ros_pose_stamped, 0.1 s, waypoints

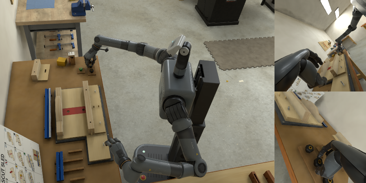R 637 -490 30, 3 2 -100, 74 67 4, 13, tips 14 25 123, 25 66 124, 6 44 68, -13 40 60. L 369 341 207, 37 -55 -75, -43 61 -67, 42, tips 16 -18 124, 26 -76 125, 6 -76 125, -15 -75 121. Base. Camera 314 1115 1454, -3 -69 -72, -100 -4 8
right_pose: {position: {x: 0.6374, y: -0.4898, z: 0.0303}, orientation: {x: 0.407, y: 0.913, z: 0.018, w: 0.011}}
right_gripper: {position: 0.0133}
right_thumb: {thumb_x: 0.0139, thumb_y: 0.0252, thumb_z: 0.1228}
right_index: {index_x: 0.0253, index_y: 0.0659, index_z: 0.1240}
right_middle: {middle_x: 0.0056, middle_y: 0.0440, middle_z: 0.0685}
right_ring: {ring_x: -0.0132, ring_y: 0.0401, ring_z: 0.0604}
left_pose: {position: {x: 0.3690, y: 0.3414, z: 0.2067}, orientation: {x: -0.281, y: 0.891, z: -0.342, w: 0.103}}
left_gripper: {position: 0.0416}
left_thumb: {thumb_x: 0.0164, thumb_y: -0.0176, thumb_z: 0.1238}
left_index: {index_x: 0.0262, index_y: -0.0758, index_z: 0.1251}
left_middle: {middle_x: 0.0056, middle_y: -0.0756, middle_z: 0.1249}
left_ring: {ring_x: -0.0151, ring_y: -0.0754, ring_z: 0.1207}
base: {forward: 0.0000, left: 0.0000, turn_left: 0.000}

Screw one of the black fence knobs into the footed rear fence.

right_pose: {position: {x: 0.6372, y: -0.4848, z: 0.0453}, orientation: {x: 0.407, y: 0.913, z: 0.018, w: 0.011}}
right_gripper: {position: 0.0000}
right_thumb: {thumb_x: 0.0203, thumb_y: 0.0537, thumb_z: 0.1134}
right_index: {index_x: 0.0233, index_y: 0.0399, index_z: 0.1135}
right_middle: {middle_x: 0.0056, middle_y: 0.0440, middle_z: 0.0659}
right_ring: {ring_x: -0.0133, ring_y: 0.0413, ring_z: 0.0573}
left_pose: {position: {x: 0.3691, y: 0.3419, z: 0.2067}, orientation: {x: -0.281, y: 0.891, z: -0.342, w: 0.103}}
left_gripper: {position: 0.0419}
left_thumb: {thumb_x: 0.0167, thumb_y: -0.0181, thumb_z: 0.1238}
left_index: {index_x: 0.0265, index_y: -0.0758, index_z: 0.1251}
left_ring: {ring_x: -0.0155, ring_y: -0.0754, ring_z: 0.1206}
